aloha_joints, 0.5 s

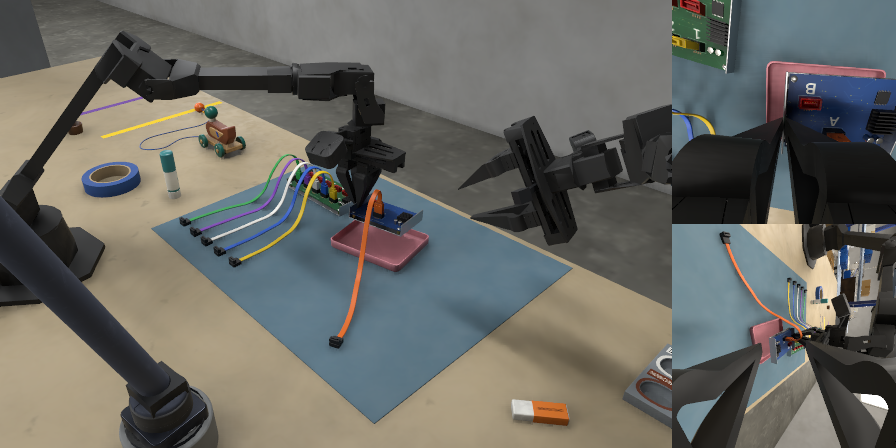R joints 24 15 99 66 64 -9, 412 -130 979, -11 85 -51, 1 52 86, 40. L joints 42 44 50 2 88 -133, 456 102 874, -7 0 -100, 8 -100 -1, 2. Camera -178 -422 1350, 63 57 -53, 66 -75 -3
[0.734, 0.773, 0.876, 0.042, 1.544, -2.327, 0.03, 0.418, 0.258, 1.724, 1.149, 1.124, -0.157, 0.61]

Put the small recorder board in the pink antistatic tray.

[0.744, 0.753, 1.043, 0.031, 1.401, -2.335, 0.00, 0.418, 0.258, 1.724, 1.149, 1.124, -0.157, 0.61]
